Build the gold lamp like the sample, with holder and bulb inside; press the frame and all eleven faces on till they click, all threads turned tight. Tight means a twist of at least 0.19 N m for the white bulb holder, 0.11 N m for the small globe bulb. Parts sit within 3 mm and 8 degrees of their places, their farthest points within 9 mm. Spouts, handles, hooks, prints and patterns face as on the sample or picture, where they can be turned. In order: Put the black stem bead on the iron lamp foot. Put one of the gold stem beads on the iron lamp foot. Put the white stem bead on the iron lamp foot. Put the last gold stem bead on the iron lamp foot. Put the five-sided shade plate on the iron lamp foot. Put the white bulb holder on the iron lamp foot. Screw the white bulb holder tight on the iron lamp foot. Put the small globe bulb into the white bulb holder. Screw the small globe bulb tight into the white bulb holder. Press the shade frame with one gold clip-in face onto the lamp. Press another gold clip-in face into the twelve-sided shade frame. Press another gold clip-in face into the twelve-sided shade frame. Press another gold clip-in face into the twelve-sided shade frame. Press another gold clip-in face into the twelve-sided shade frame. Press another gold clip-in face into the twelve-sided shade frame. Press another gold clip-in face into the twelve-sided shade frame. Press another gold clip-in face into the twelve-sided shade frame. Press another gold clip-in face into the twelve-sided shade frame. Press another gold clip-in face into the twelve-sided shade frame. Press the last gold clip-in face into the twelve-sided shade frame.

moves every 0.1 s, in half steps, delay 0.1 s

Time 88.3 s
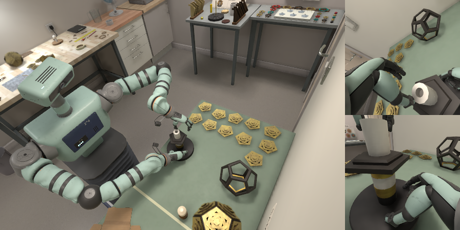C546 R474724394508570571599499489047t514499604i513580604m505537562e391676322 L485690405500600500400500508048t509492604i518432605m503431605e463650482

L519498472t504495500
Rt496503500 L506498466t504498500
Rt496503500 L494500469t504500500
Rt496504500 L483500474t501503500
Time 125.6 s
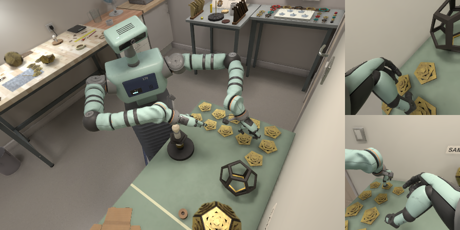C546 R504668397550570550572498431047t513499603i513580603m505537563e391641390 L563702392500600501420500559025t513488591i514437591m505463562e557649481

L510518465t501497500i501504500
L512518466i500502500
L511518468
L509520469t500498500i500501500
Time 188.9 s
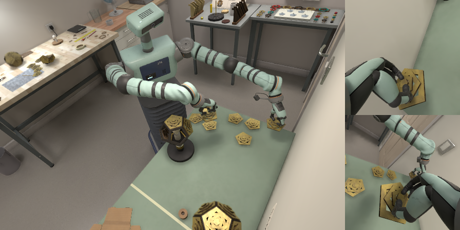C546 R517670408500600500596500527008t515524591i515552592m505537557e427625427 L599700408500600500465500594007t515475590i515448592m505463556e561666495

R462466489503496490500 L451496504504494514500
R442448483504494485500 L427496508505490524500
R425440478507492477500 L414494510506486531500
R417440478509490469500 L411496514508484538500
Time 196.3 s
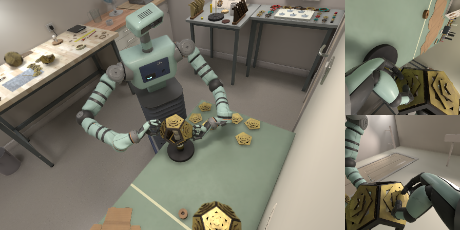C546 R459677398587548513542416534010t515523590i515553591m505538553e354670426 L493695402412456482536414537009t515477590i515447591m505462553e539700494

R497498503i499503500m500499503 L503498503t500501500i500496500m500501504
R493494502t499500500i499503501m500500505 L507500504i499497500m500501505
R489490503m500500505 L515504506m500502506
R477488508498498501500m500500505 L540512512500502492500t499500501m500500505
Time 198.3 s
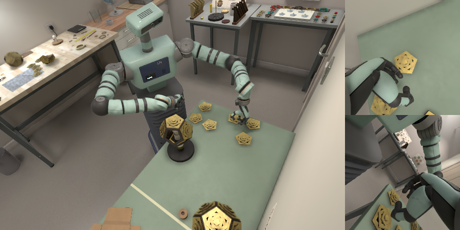C546 R484700460526596513549475583013t514521591i514557591m505536562e393641414 L555706421441581495423446535013t514479591i514443591m505464562e565670506

R585526560485482523500 L561506526503506447500
R590528555486482519500 L567510528502504451500
R594528550489486516500 L575514530503504453500
R591532545492490512500 L576520531502504457500
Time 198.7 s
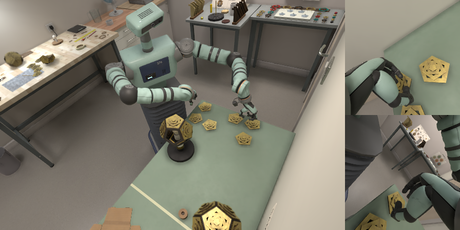C546 R504708472507600504539494592013t514521591i514557591m505536562e427638423 L571709427477597498410479538013t514479591i514443591m505464562e568668511

R583534537493490508500 L573526529502504465500
R556526523497494503500 L548522522502502478500
R526516512500498500500 L518516509501502488500
R507506504 L501506502
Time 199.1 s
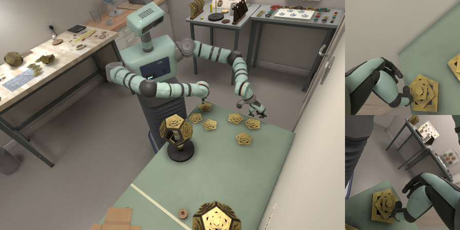C546 R519715478499600500534500594013t514521591i514557591m505536562e447645438 L586715433498600500408498540013t514479591i514443591m505464562e569670517

hold
hold
hold
hold
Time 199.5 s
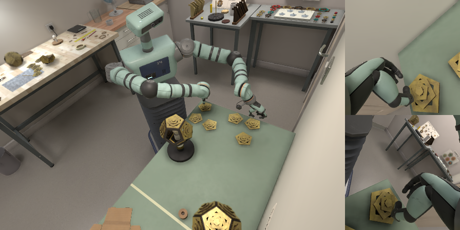C546 R520716478500600500534500594013t514521591i514557591m505536562e448646439 L586716433500600500408500540013t514479591i514443591m505464562e569670517

hold
R496496499 L496496501
R494498498 L494496498
R496498499
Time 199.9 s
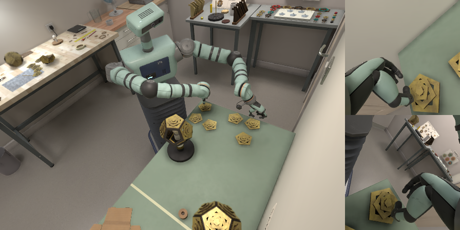C546 R520716478500600500534500594013t514521591i514557591m505536562e448646439 L586716433500600500408500540013t514479591i514443591m505464562e569670517

hold
hold
hold
R496504501 L495502503498504499500
R496514501498498501500 L491512504498512499500
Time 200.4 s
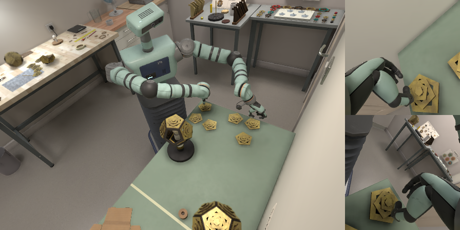C546 R520716478500600500534500594013t514521591i514557591m505536562e448646439 L586716432500600500408500540013t514479591i514443591m505464562e569670517

R496528501498496501500 L487526502500520500500
R498536501500496500500 L486534504500524500500
R498534501500496500500 L489532503498518499500
R496528499e501536504 L493526502498510499500
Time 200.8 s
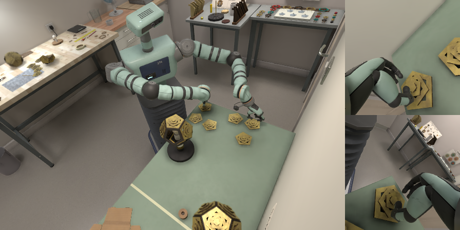C546 R520722478499600500532500595013t514521591i514557591m505536562e449651441 L584722433500600500415500552013t514479591i514443591m505464562e569673520

R496518501e498534499 L495518503
R498508501e499522502 L496510501500502500500
R498502501
hold
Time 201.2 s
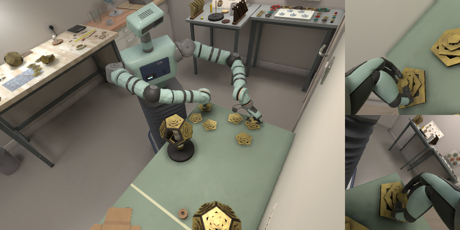C546 R520727478499600500531501595013t514521591i514557591m505536562e449656441 L583727433500600499417500556013t514479591i514443591m505464562e569675521

hold
Rt500503500i500498500 Lt500497500i500503500
Rt500505500i500496501 Lt501495500i501505500
Ri500496501
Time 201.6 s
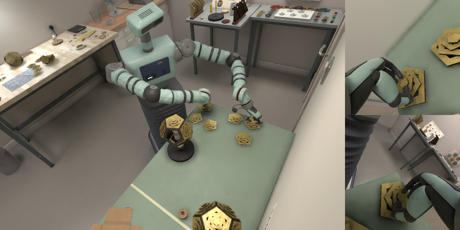C546 R519727478499600500531501595012t514522591i514556591m505536562e449657441 L583727433500600499417500556011t514477591i514444592m505464562e569675521

Ri500495500 Li501505500
Rt500499500 Lt500502499i500501499
Rt500500499i500498499m500500499 Lt500499498i500503498m500500499
Rt500501498i500497498m500500497 Lm500500497
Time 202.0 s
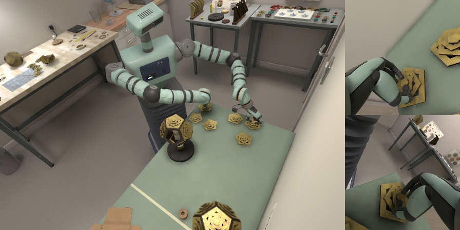C546 R520727478499600500531501595008t514524591i515553592m505536562e449657441 L583727433500600499417500556008t515476591i515447592m505464562e569675521

Rt501503498i501497498 Lt500497499
Rm500500497 L498496501i500503499m500500497
Rt500503499m500500497 Lm500500497
hold
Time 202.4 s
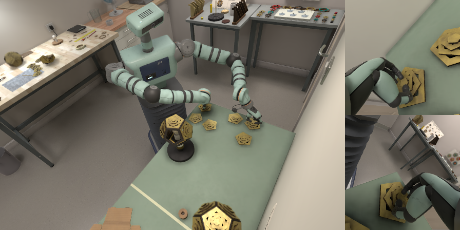C546 R519727478499600500531501595008t515524590i515553591m505537559e449657441 L583727433500600499417500556008t514476590i515447591m505464558e569675521

Rm500500498
R498494501 L498492501
R496488501 L496484501
R494474500 L490464505
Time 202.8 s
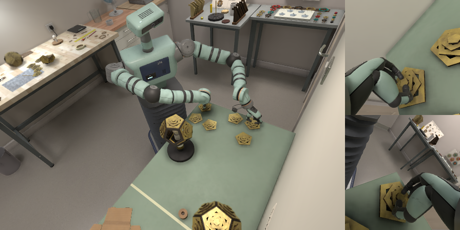C546 R520727478499600499531501595008t514524590i515553591m505537557e449657441 L583727433500600499417500556008t514476590i515447591m505464557e569675521

R488460497 L478442510
R464446487 L450428521
R438436478 L428424531
R422438469 L436440527
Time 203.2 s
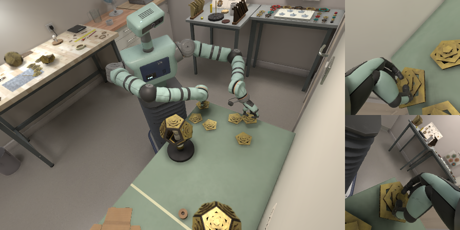C546 R514718476500600499531501595008t514524590i515553591m505537557e445650436 L576714436500600499417501556008t514476590i515447591m505464557e571670523

R420448466 L455462518
R439462474 L479480508
R461476484
R481488494 L498498501
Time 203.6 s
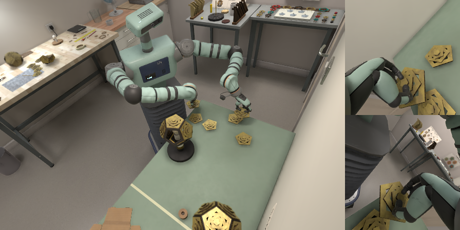C546 R500708469500600499531501595008t514524590i515553591m505537557e431640426 L568708439500600499417501556008t514476590i515447591m505464557e572666525

L497498503
hold
hold
B500499501
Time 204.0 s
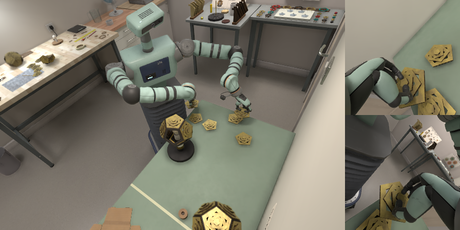C546 R499707469499600499531501595008t514524590i515553591m505537557e429639424 L568708440500600499417500556008t514476590i515447591m505464557e572666525

B498491510
B496478527
B494465543
B492455554
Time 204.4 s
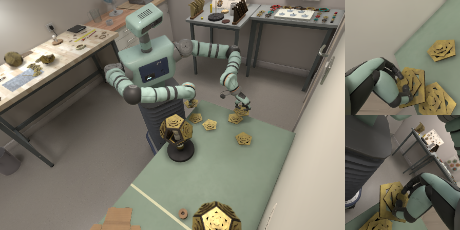C546 R497708471499600499525501597008t514524590i515553591m505537557e429639423 L568709446499600499414500551008t514476590i515447591m505464557e568666529

B491452559
B492454556
B493462546
B495475531
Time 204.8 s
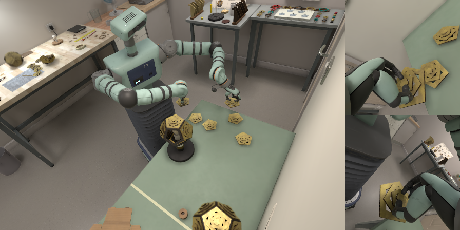C546 R484707476500600499508501600008t514524590i515553591m505537557e427639418 L558707463501600499407501536008t514476590i515447591m505464557e546666546

B498490514
hold
hold
hold
